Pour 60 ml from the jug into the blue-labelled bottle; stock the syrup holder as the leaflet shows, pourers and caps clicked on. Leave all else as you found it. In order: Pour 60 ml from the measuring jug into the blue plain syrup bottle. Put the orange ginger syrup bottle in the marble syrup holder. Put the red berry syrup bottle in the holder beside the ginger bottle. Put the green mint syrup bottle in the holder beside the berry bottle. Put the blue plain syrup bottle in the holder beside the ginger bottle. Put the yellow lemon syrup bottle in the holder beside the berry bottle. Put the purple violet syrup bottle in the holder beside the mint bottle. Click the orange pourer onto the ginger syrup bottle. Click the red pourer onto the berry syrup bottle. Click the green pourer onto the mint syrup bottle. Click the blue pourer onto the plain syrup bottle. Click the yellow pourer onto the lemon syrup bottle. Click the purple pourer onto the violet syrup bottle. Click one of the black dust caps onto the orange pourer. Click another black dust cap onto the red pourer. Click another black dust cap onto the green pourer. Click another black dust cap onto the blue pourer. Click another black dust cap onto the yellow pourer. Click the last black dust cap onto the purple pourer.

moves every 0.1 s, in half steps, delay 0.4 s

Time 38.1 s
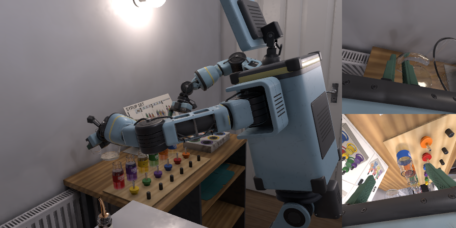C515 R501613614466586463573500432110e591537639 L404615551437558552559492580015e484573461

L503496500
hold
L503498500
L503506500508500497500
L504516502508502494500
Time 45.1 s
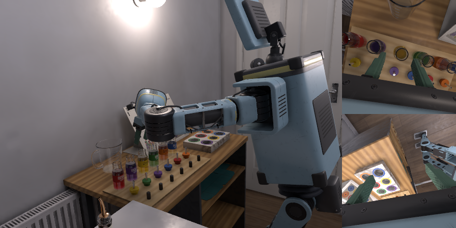C515 R616595658482597482572500431110e700560654 L463609550472595516553501585056e491563466

B502467493
B502470494
B502474494
B501479495
B501484496
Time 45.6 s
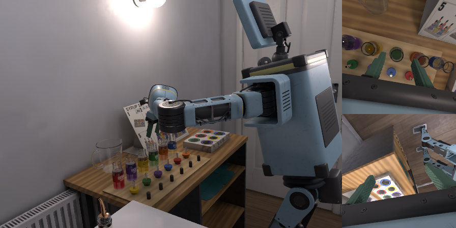C515 R631595674481597482570500429110e714560667 L475609570472595517555501583056e500563485

B501489498
hold
hold
hold
hold
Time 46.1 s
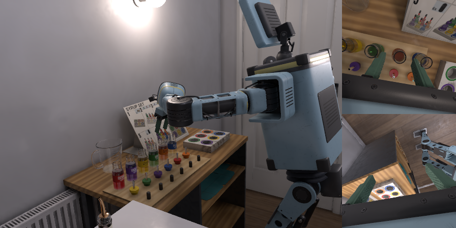C515 R642595685481597482569500427110e725560676 L484609584473595517557501582056e507563498

hold
hold
hold
hold
L499522498
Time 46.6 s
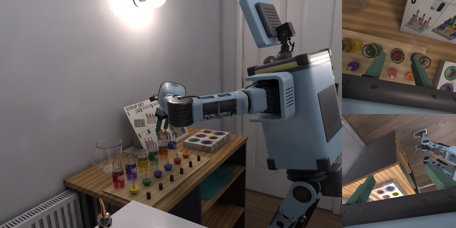C515 R642595685481597483569500427110e726560677 L484609585473595518557501582056e508563499

L499544498
L499556498502500499500
L499554498
L497548500
L498538501502498499500
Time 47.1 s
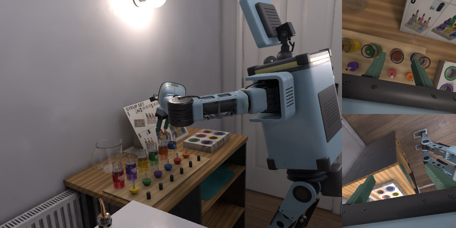C515 R642595686481597482569500427110e726560677 L484611585473595518557501582056e508564499

L500522500
L500506500500500500500
hold
L500500500500500500460
L500500500500500500460
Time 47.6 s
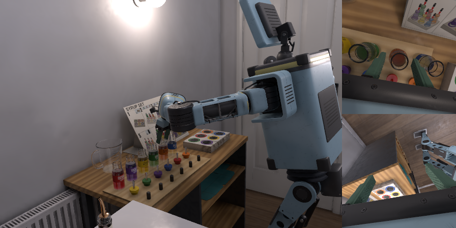C515 R642595686481597482569500427110e726560677 L484624585474595518557500582056e508569498

L502500499500500500460
L502498499500500500460
hold
L500500500
hold
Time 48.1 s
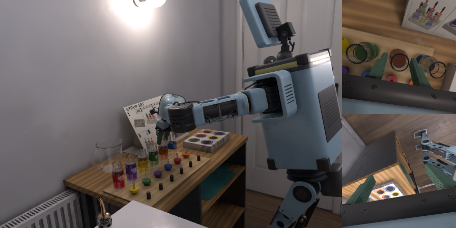C515 R642595686481597482569500427110e726560677 L484625585473595518556500583041e508569498

hold
L500472500
L500440500
L498410501
L503398500
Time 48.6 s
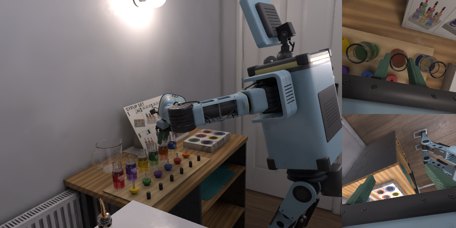C515 R642595686481597482569500427110e726560677 L484625585473595518556500583037e508569498

L502390503e496456508
L507394510
L523406528
L542430551
L556466570
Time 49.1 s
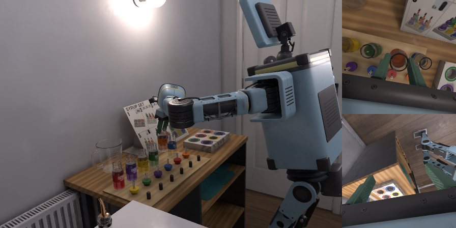C515 R642595686481597482569500427110e726560677 L484608585474595518556500583037e508564499

L564498582
L566516583e496498580
L567522582e501498583
L568522584
L568522584
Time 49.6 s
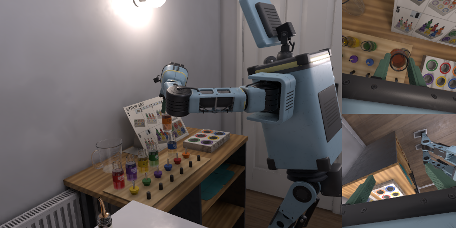C515 R642595685481597483569500427110e726560677 L490587593473595518556500583037e506555510

L568522584
L567524582
L567524582
L566522581
L567522582e540502585
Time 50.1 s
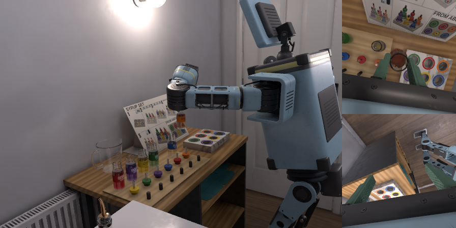C515 R642595686481597483569500427110e726560677 L510593617473595518556500583037e507556534

L567524582e547502585
L566522581e552506581
L568524579e558508579
L564528577e561510574
L557526572502500499500e563510566
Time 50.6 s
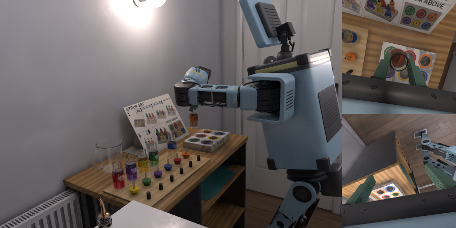C515 R642595686481597483569500427110e726560677 L527599638473595518556500583037e516558559

L543524553
L526522533
L509512513
L502502503
hold
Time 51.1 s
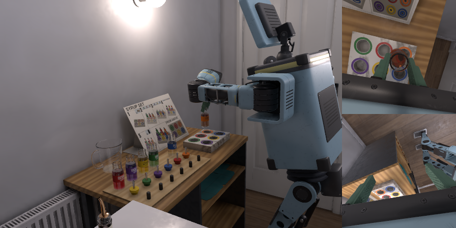C515 R642595686481597483569500427110e726560677 L547607661473595518556500583037e532560580

hold
L500500500
L500504500
L498508501
L498510501
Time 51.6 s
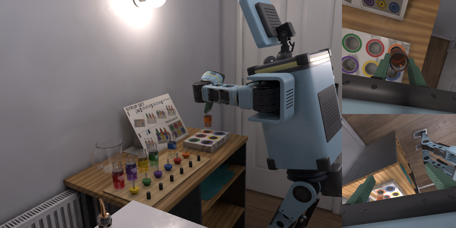C515 R642595686481597482569500427110e726560677 L550610666473595519556500583037e537562583

L498510501
L500510500
L498508501
L498508501
L498510501
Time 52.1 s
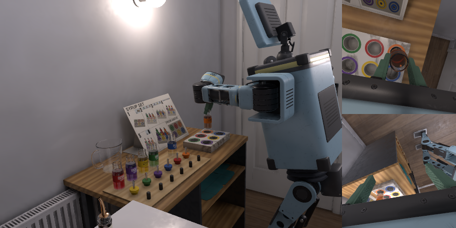C515 R642595686481597482569500427110e726560677 L550612666473595519556500583037e537563583

L498510501500502500500
L498510501
L500510500
L500510500
L500510500
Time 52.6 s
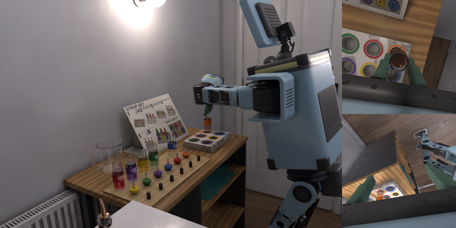C515 R642595686481597482569500427110e726560677 L550615666473595519556500583037e537565584

L500510500
L502508499
L502508499
L500510500
L500510500
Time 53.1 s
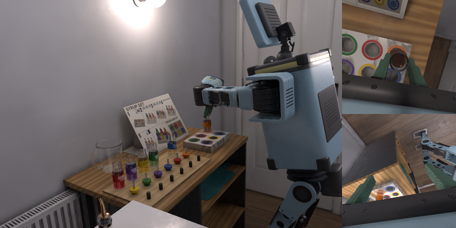C515 R642595686481597482569500427110e726560677 L549618666474595519557500582037e537566583

L500510500
L502510499
L502510499
L500510500
L500510500
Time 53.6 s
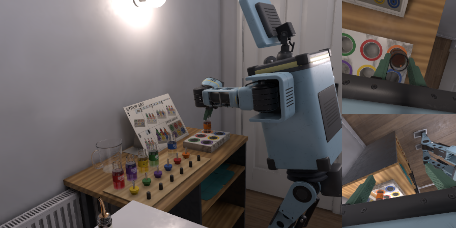C515 R642595686481597482569500427110e726560677 L549621666474595519557500582037e537568583

L500510500
L500512500
L500498500
hold
hold
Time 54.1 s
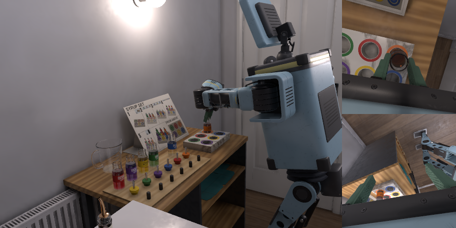C515 R642595686481597482569500427110e726560677 L549624666474595519557500582037e538570583

hold
hold
hold
L500500500500500500518
hold
